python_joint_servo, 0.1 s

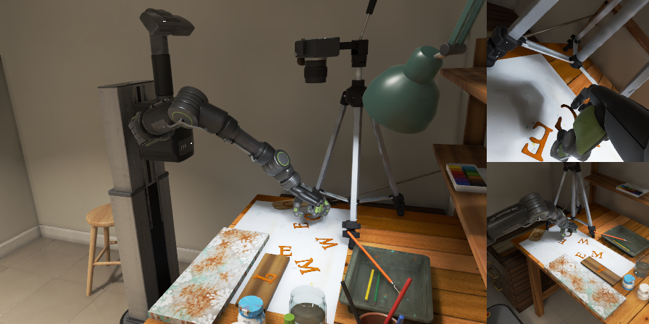R joints 118 25 30 87 82 21 -119, 601 -97 799, 0 0 -100, 98 18 0, 29, tips 19 20 98, 19 80 98, 6 50 63, -12 47 57, -25 45 53. Torso joints 710. Camera 798 -1147 1310, -35 89 -29, 93 36 -5
arm.servo_j([2.053, 0.445, 0.527, 1.523, 1.434, 0.362, -2.070])
arm.gripper.move(0.029)
arm.move_thumb(0.019, 0.020, 0.098)
arm.move_index(0.019, 0.080, 0.098)
arm.move_middle(0.006, 0.050, 0.063)
arm.move_ring(-0.012, 0.047, 0.057)
arm.move_little(-0.025, 0.045, 0.053)
torso.move(0.710)

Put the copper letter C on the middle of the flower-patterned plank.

arm.servo_j([2.161, 0.564, 0.430, 1.687, 1.251, 0.377, -1.876])
arm.gripper.move(0.014)
arm.move_thumb(0.019, 0.024, 0.097)
arm.move_index(0.020, 0.075, 0.097)
